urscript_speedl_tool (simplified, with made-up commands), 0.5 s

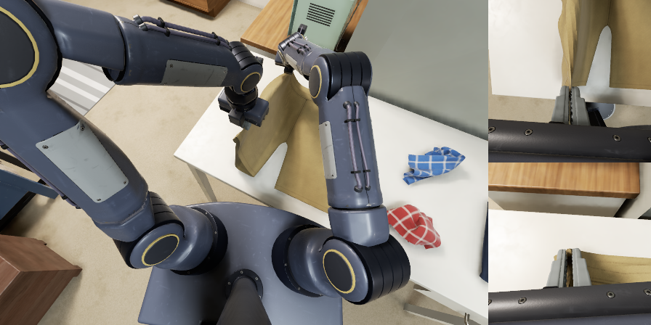R 187 655 708, 19 81 55, 95 0 -32, 7. L 5 521 347, 7 99 12, 88 0 -47, 2. Base. Head 9 66. Camera 1557, 0 91 41, 100 0 0

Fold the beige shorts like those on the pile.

right: speedl(in_tool([0.000, -0.001, 0.000, 0.00, 0.00, 0.00]), a=5)
right: rq_move(238)
left: speedl(in_tool([-0.001, -0.001, 0.000, 0.00, 0.00, 0.00]), a=5)
left: rq_move(254)
set_base([-0.002, -0.006, -0.001])
set_head([0.00, 0.00])
